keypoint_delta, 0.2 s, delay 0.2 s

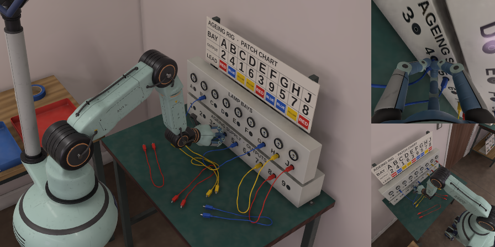R 141 1259 1495, 71 44 55, 71 -45 -54, 2, tips 0 -13 146, 2 1 142, -9 8 146. Base. Camera 2090, 0 63 78, 100 0 0

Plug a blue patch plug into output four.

R502500502503498498497502503t500510495i494498497m511491492 B500500500
